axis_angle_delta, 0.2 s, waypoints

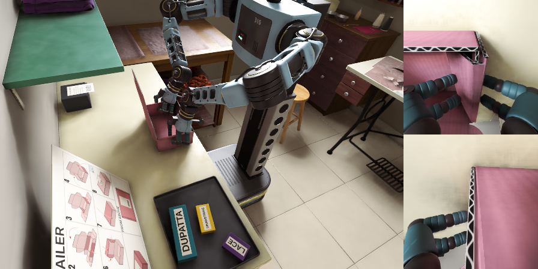R 475 -108 814, 52 -3 -85, -1 100 -4, 8, tips 19 -9 105, 19 15 108, -19 11 104, -19 -10 104. L 477 115 832, 34 -1 -94, 4 100 0, 31, tips 19 21 109, 19 -27 111, -19 -23 109, -19 23 109. Base. Camera 690 719 1517, -35 -62 -71, -90 42 7

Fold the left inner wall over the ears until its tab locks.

right position: 0.1 -0.1 -0.4; rotation: -0.32 -0.91 -0.27 1.7; gripper: 0.5; thumb: 0.0 0.5 -1.2; index: 0.0 -0.2 -0.2; middle: 0.0 -0.6 -0.5; ring: 0.0 0.3 -0.3
left position: 0.2 0.4 -0.7; rotation: 0.11 -0.99 0.00 8.7; gripper: 2.7; thumb: 0.0 -0.5 0.0; index: 0.0 -0.1 0.1; middle: 0.0 0.5 0.0; ring: 0.0 -0.4 0.0
base: 0.0 0.0 0.0
